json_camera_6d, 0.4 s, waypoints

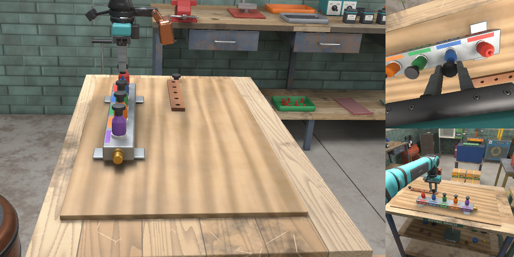R -193 -174 1316, -5 92 39, -10 -40 91, 28. Camera 525, 5 -92 -40
{"arm": {"position": [-0.193, -0.174, 1.316], "rotation": [-0.994, -0.010, -0.108, -0.096, -0.396, 0.913], "gripper": 0.028}}

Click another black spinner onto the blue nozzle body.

{"arm": {"position": [-0.194, -0.173, 1.318], "rotation": [-0.994, -0.008, -0.107, -0.095, -0.395, 0.914], "gripper": 0.018}}
